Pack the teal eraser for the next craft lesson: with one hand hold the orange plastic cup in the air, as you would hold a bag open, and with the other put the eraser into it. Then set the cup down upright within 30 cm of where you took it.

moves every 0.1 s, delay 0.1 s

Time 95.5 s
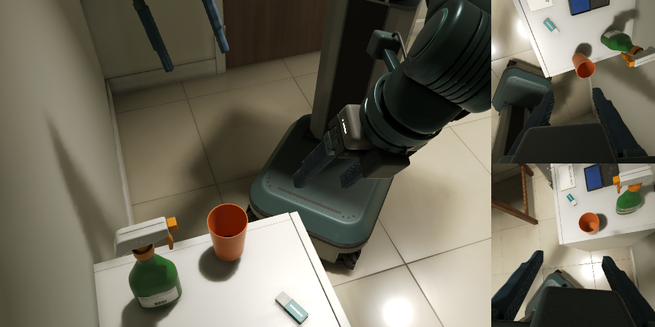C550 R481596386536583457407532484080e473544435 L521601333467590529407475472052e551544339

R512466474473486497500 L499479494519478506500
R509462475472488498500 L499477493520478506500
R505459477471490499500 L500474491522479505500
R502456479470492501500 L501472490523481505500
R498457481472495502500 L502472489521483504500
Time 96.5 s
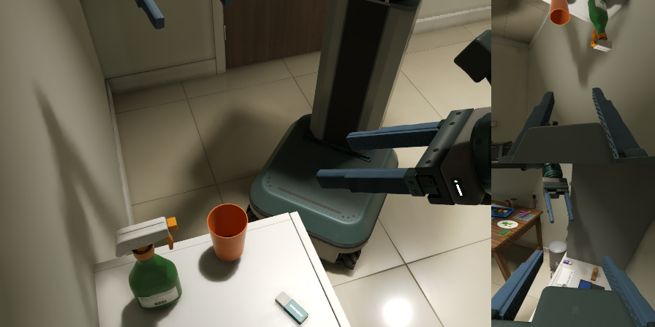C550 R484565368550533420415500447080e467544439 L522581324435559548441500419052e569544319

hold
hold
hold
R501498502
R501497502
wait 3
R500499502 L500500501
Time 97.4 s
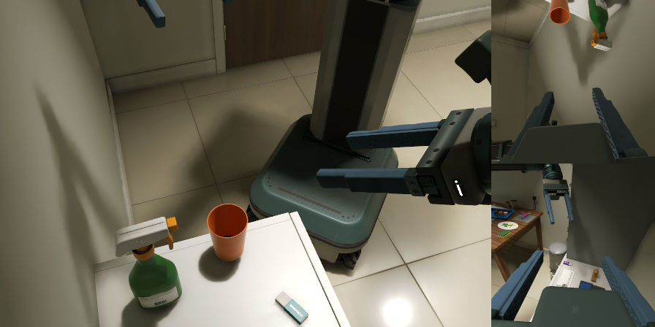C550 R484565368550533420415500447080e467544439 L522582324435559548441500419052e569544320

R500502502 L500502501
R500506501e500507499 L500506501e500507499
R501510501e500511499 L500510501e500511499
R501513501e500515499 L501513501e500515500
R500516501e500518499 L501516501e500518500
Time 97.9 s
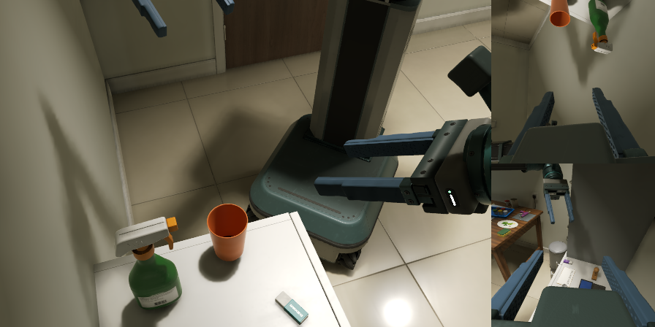C550 R484570368550533420415500447080e467549439 L522586324435559548441500419052e569549319

R500519501e499520499 L500519501e499520500
R500522501e500521499 L500522501e499521500
R501525501e500522499 L500525501e498522501
R501526501e500522498 L500527501500500500500e498522502
R500524502e500522499 L500525501e498522501
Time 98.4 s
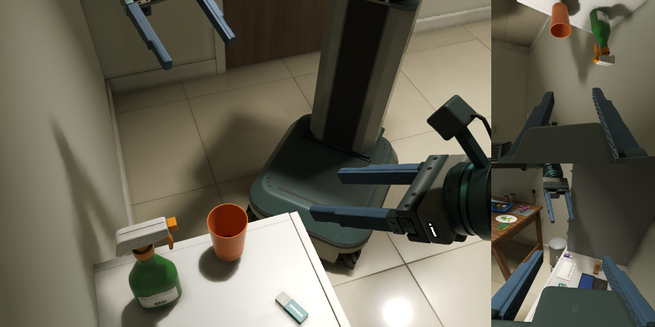C550 R484583368550535421415500447080e468561439 L522599324436560547441500419052e568561320

R500523502498500499500e500522499 L501524501e500522501
R500522501e500522499 L501522501e500522500
R500523501e500522499 L501523501e500522500
R500523501e500521499 L500523501e499521500
R500523501e500522499 L500523501e499522500
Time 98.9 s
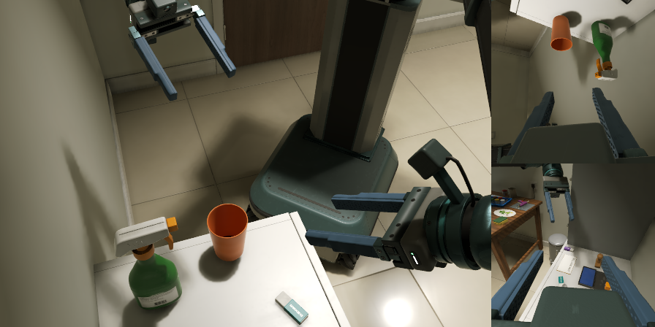C550 R484596368550535421415500447080e467574439 L522612324436561547441500419052e568574320

R501523501e500522499 L500523501e499522500
R501523501e500522499 L500523501e500522500
R500523501e500522499 L501523501e500522501
R500522501e499522499 L501522501e500522500
R500522502e500522500 L500522501e500522500
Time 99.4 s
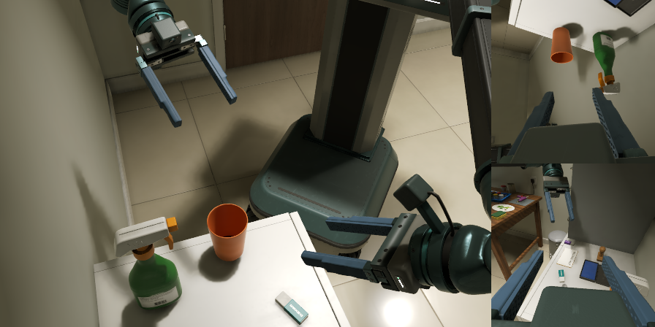C550 R484608368550535421415500447080e467586439 L522625324436560547441500419052e568586320

R500522502e500522500 L500523501e499522500
R500523501e500522499 L500523502e499522501
R500524501e500522498 L500523501e499522501
R501524501e500522499 L500523501e499522500
R501523501e500522499 L501523501e500522500
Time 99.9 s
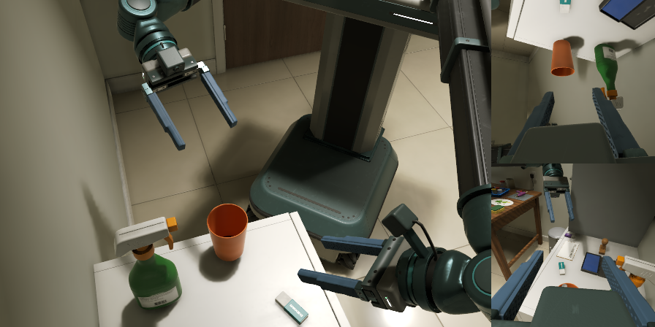C550 R484621368550535421415500447080e468599439 L522637324436560547441500419052e568599320

R500523501e500522499 L501523501e500522500
R500522501e499522499 L500523501e500522500
R500522501e500522499 L500522501e500522500
R500523501e500522499 L500523501e500522500
R500522501e500522499 L501522501e500522500
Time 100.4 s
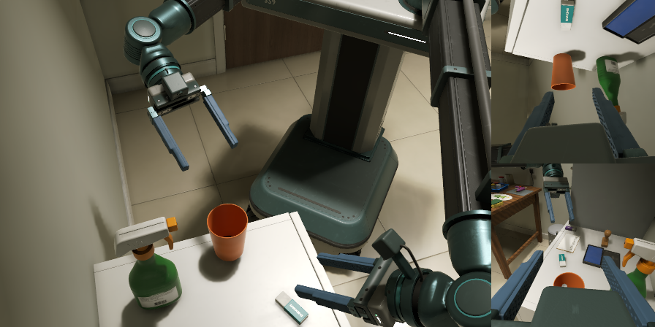C550 R484633368550535421415500447080e467611439 L522649324436560547441500419052e568611320

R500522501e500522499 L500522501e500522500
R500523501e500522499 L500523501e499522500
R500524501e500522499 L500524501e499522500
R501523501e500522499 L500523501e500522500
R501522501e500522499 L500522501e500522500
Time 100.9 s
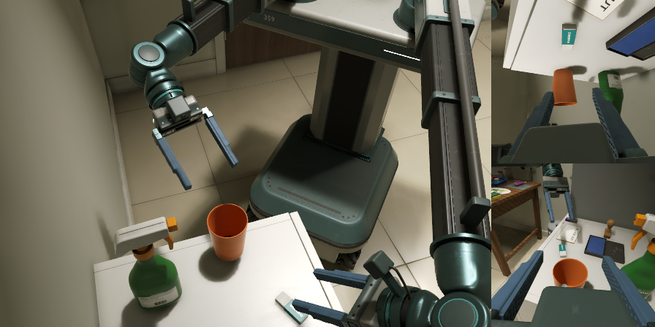C550 R484646368550535421415500447080e467624439 L522662324436560547441500419052e568624320

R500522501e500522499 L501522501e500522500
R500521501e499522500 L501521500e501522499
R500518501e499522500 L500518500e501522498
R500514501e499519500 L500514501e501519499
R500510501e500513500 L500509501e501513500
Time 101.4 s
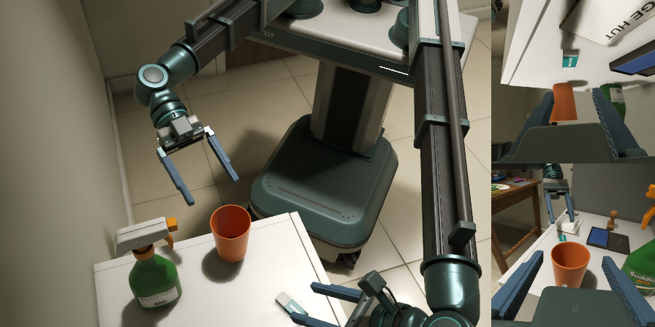C550 R484657368550533420415500447080e467636439 L522673324435559548441500419052e568636319

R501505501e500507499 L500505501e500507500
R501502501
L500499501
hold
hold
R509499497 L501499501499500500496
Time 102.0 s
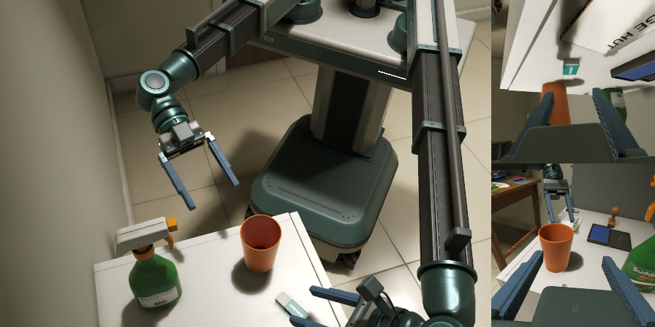C550 R484659368550533420415500447080e467637439 L522675324435559548441500419052e568637319

R519499494500500500500 L502500500
R527500491 L501504501498500498500
R529501489501500501500 L500508502497500496496
R526510487505500503500 L499508502496500495500
R520519486509500506500 L499506501497500496500
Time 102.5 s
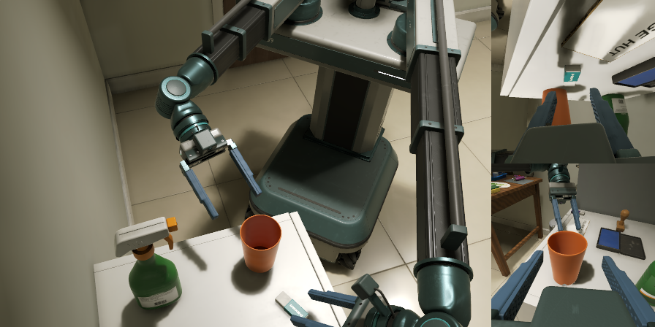C550 R497661362550537422415500447080e479638434 L522678325438564545441500419044e567638321

R515523485511500507500 L499506502497500496500
R513524485511500507500 L499507502497500496500
R512522485511500507500 L499507502496500495500
R511519485510500507500 L499507501496500495497
R510515486508500505500 L499506502496500495500
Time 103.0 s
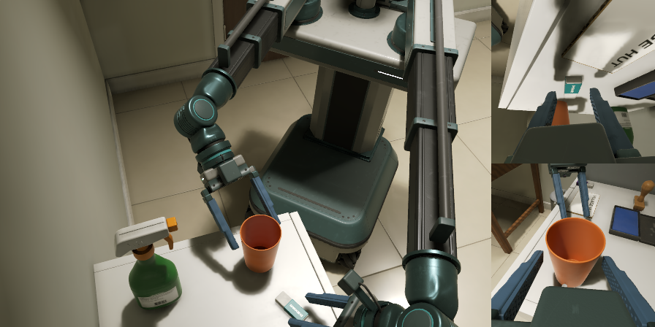C550 R505675353543559432415500447080e487638420 L521683325445573541441500420044e563638324

R509509488505500503500 L500505501497500496500
R507505491503500502500 L500504501498500497500
R505502493 L500502501498500498500
hold
R501499500500500500500
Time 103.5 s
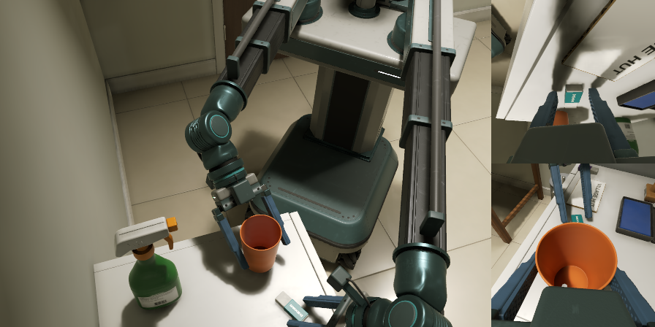C550 R507677348542563434415500447080e490638413 L521686325448576538441499420041e561638326

R500498501500500500496 L500498501500500499496
hold
L500498501500500500496
R500498501500500500496 L500497501
R500498501500500500496 L500497500500500500496
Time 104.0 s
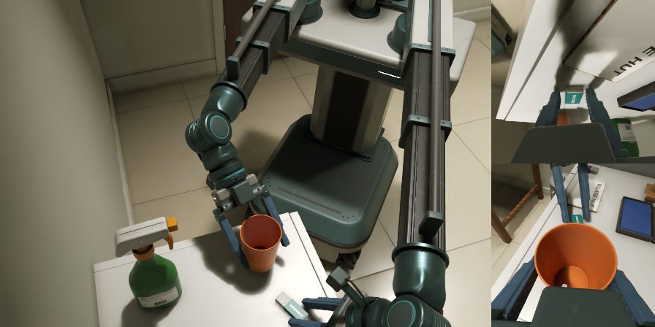C550 R507677348542563434415500447072e490638413 L521686325448576538441500420029e561638326

R500498501500500500496
R500498501500500500496 L500498501500500500496
R500498501500500500496
R500498501500500500496 L500498501499500500496
hold
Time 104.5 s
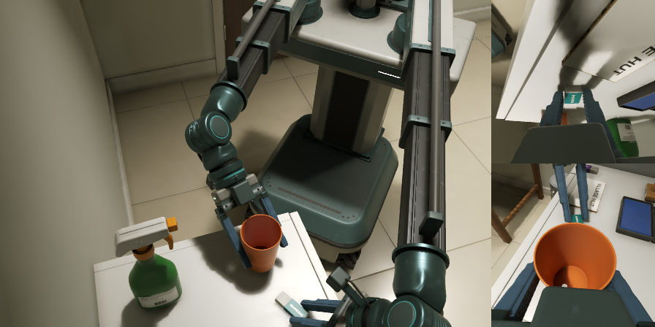C550 R507677348542563434415500447068e490638413 L521686325448576538441500420022e561638326

L500498501500500500496
hold
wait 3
L500497501
R500494501e500496499 L500494501e500496500
R500487501e500489499 L500487501e500489500
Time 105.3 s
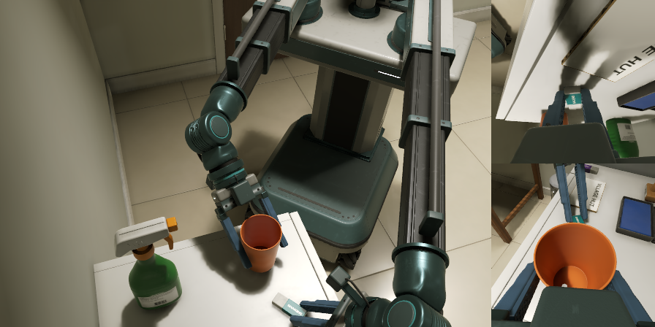C550 R507677348542563434415500447068e490637413 L521685325448576538441500420021e561637326

R501479501e500482499 L500479501e500482499
R501474501e500479500 L500473501e501479498
R500470501e499478502 L501469501e503478497
R499470501e498478502 L501470500e503478498
R500472501e499478501 L500472501e501478498
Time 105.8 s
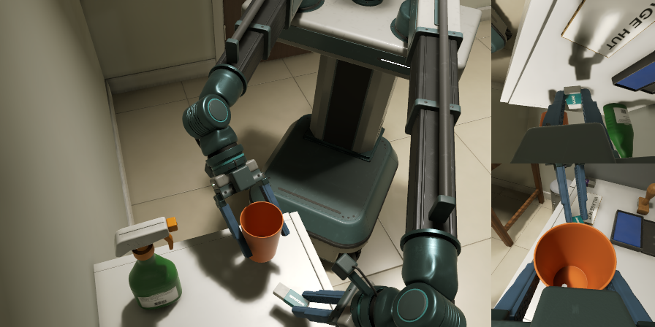C550 R507663348542562434415501447068e490626414 L521672325447575539441500420021e562626326

R500473501e500479500 L500473501e500479499
R500472501e500478500 L500472501e501478499
R500473501e500479500 L500472501e501479499
R500474501e500479499 L500473501e500479499
R500476501e500478499 L500475501e499478500
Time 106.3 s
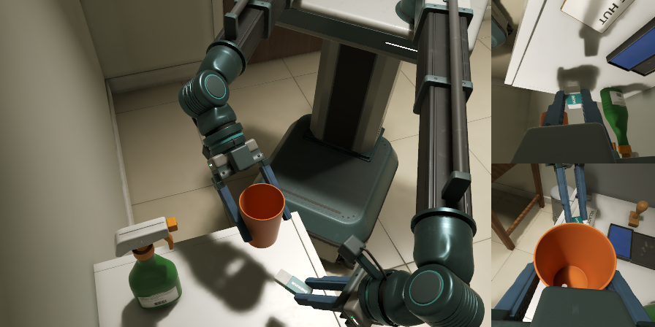C550 R507652348542562434415500447068e490613414 L521661325447575539441500420021e562613326

R500480501e501479497 L500480501e497479502
R500488501e501487498 L500488501e498487501
L500495501
hold
hold
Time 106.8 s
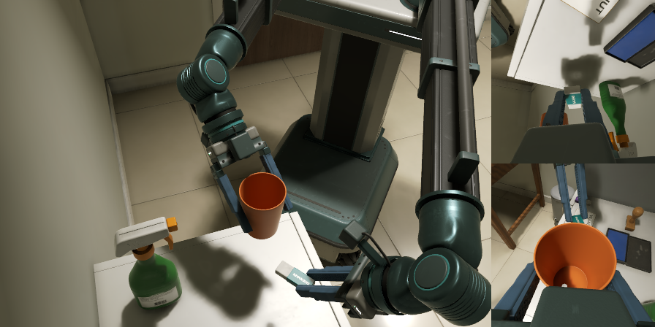C550 R507648348542563435415500447068e490608413 L521656325448576538441500420021e561608326

hold
L500496502496505504500
R500498501500500501500 L499494502491511509500
R500499502 L498492503487516513500
R499499502500500501500 L498490504485518516500
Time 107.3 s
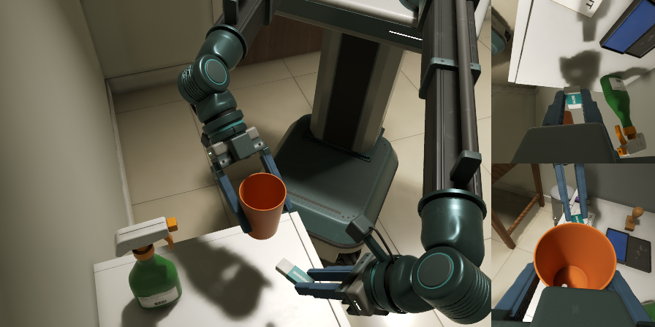C550 R507648349541563434415500447068e491608414 L521655326444574537431483430021e562608327

R498500502500500502500 L497489504483519517500
R497501503501500502500 L497489505482519517500
R497501503501500503500 L496489505481520517500
R496502503501500503500 L496489506481519517500
R495502503501500503500 L496489507481518516500
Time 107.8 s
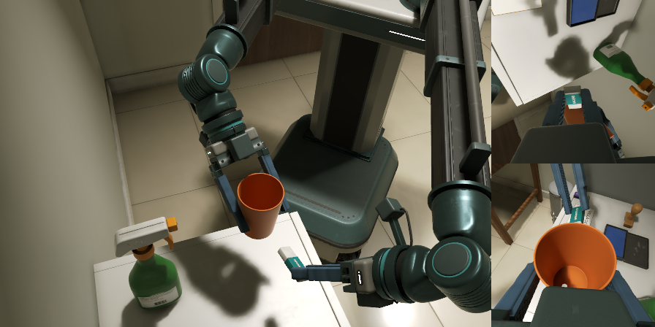C550 R506649349538566435416497447068e491608414 L519650328435567535424442470021e566608331

R494503504501500504500 L495488507480518517500
R494503504501500504500 L494488507480518517500
R494503504501500505500 L495488508480517516500
R493504504502500505500 L494488509479516516500
R493504504502500505500 L494487510478515516500
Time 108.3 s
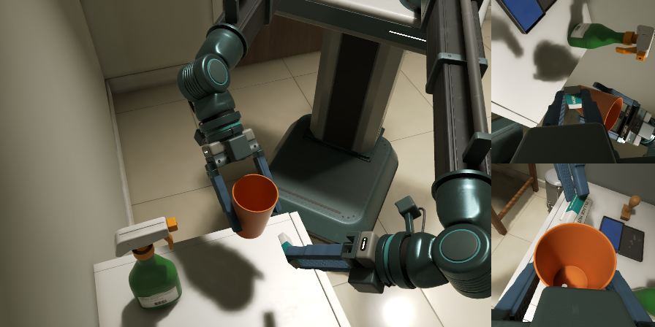C550 R502652351533571437416491446068e491608414 L516644332425558534448418525021e568608335

R492504504502500505500 L493487511478515516500
R492503504502500505500 L493487511478515516500
R491504504502500506500 L492486512477514516500
R491504505501500506500 L491486513476513516500
R491503505501500506500 L491487514476513516500
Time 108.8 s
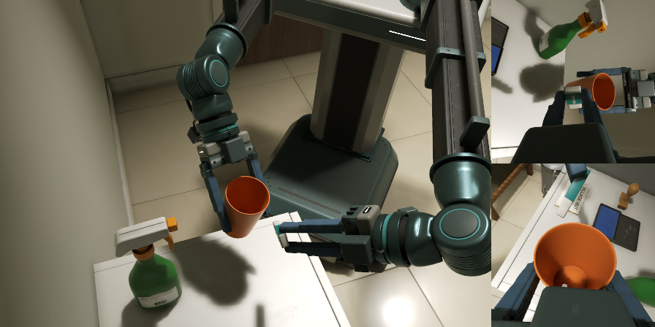C550 R497655353526575439417485446068e491607415 L512639337419549532480426564021e569607343

R491503505502500506500 L490486515476513516500
R492503504502500505500 L489486517476512516500
R492503504502500505500 L489486519475511516500
R492502505501500505500 L488486520474510516500
R493502505501500504500 L486486522474510515500
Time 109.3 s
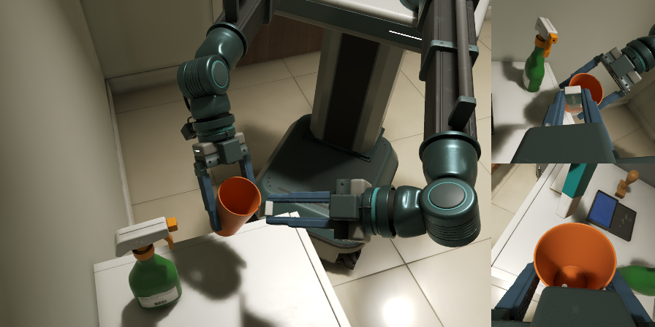C550 R493657355518579442419478445068e491607415 L506632346413539530515464592021e568607353

R494501504501500503500 L484487526476509514500
R495500503501500503500 L482490527477508512500
L483502522483506504500
R500499502 L484514515490503496500
L487519508494501491500
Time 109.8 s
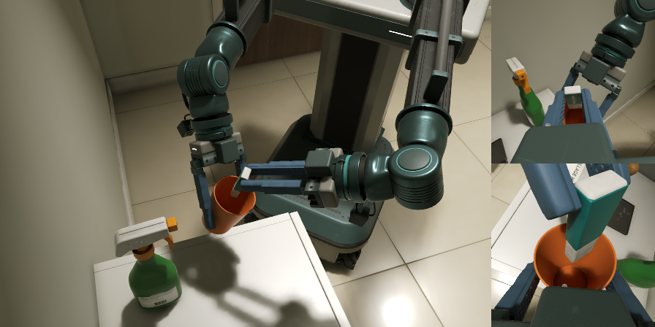C550 R491659356515581443420476445068e491608416 L496633358413540528530500595021e561608365

L490520505496501490500
L494516502497500491500
L496511502498500493500
L498505502499500496500
hold
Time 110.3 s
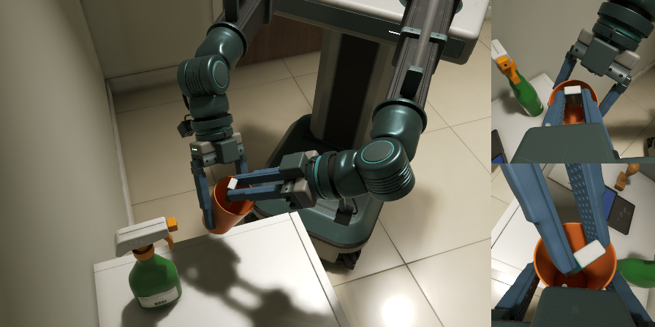C550 R491659356515581443420476445068e491608416 L493640359418551526530500595021e554608367

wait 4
L501498502
hold
hold
L500497501
hold
L500498501
L499503500499500497500
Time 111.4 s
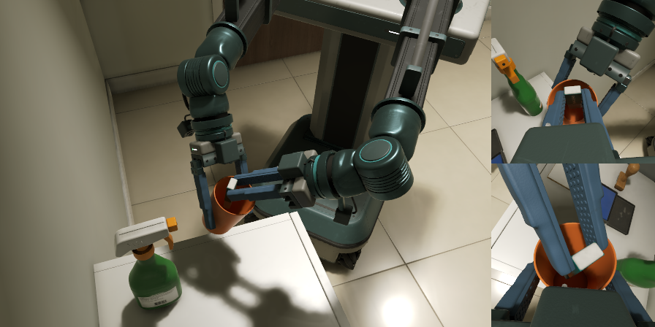C550 R491659356515581443420476445068e491608416 L493640359418551526530500595021e554608367

L497509499498499494500
L495512500497499492500
L494512502497500492500
L495509502498500494500
L497506502499500496510
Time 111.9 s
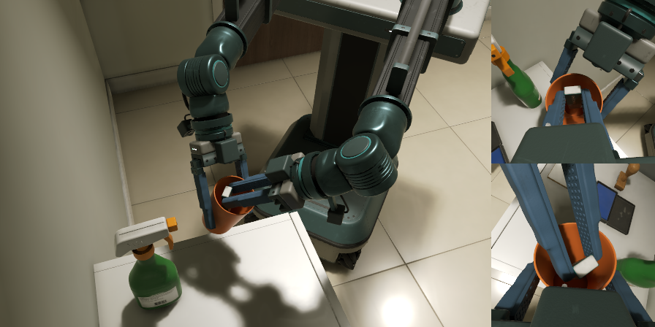C550 R491658356515581443420476445068e491607416 L490646359425561523530500595021e549607368

L498503502499500498507
hold
L501499501500500500500
hold
hold
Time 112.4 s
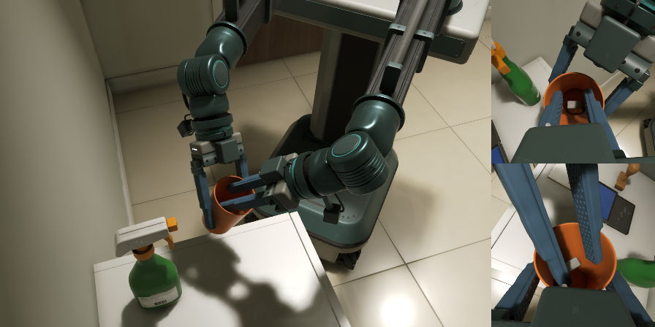C550 R491658356515581443420476445068e491607416 L490648360426563523530500595028e547607368

L500498501
L502493500501500503500
R500498500500501500500 L506486499502500507500
L511479498503500511500
R500498501 L516473497504500514500
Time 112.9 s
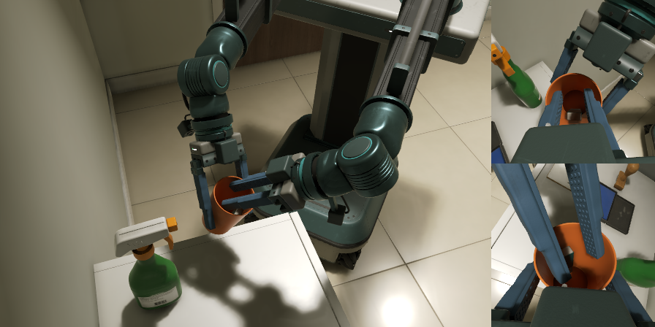C550 R491658356515581443420476445068e491607415 L492643359421556525530500595028e552607367

L524469494505500515500
R501498501 L531468492505500515500
R506496498499500497500 L537472490504500513500
R512493495498500493500 L542478489503500510500
R521487492496500487500 L544486488501500506500
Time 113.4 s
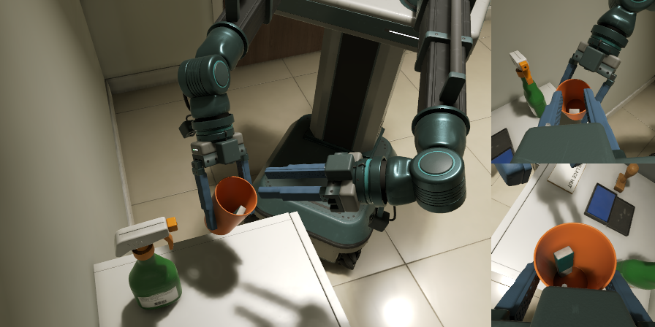C550 R493657355518579442418479446068e491607415 L510629353410533528530500596028e573607361

R530480489494500482500 L543493488
R531476488493500480500 L537497490
R527476488494500481500 L528498493
R516483493496500487500 L515499496
R506492498 L505499499
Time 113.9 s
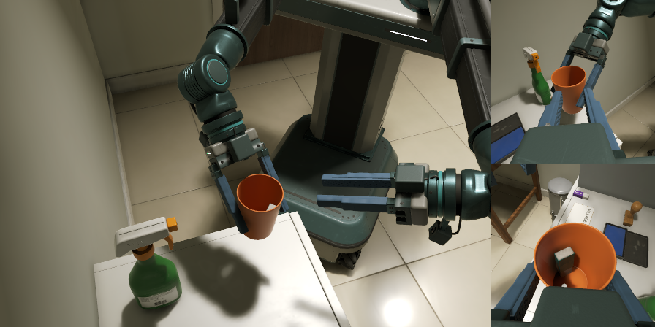C550 R507648348541564435415500447068e491607413 L528628348409531528529500596028e588607356

hold
hold
hold
hold
hold
